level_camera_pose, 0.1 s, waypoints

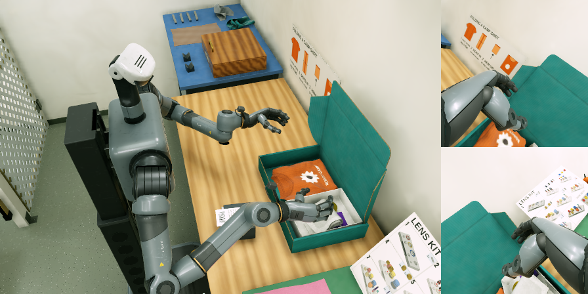R 258 941 740, 57 28 77, 80 -1 -59, 60, tips 16 8 124, 27 85 125, 6 85 124, -16 85 121. L 185 938 1100, 84 28 -46, -48 2 -88, 60, tips 17 -8 123, 27 -85 125, 6 -85 124, -16 -85 121. Base. Camera 1214, -4 69 72, 100 6 0
R565735435557528577580499441060t500500500i500500500m500500500r500500500 L546735525584528454452502412060t500500500i500500500m500500500r500500500 B500500500

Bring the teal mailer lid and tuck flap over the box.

R565735435557530577581494442060i500499500m500500501r500499500 L546734525582529451447510416059i500501500m500501501
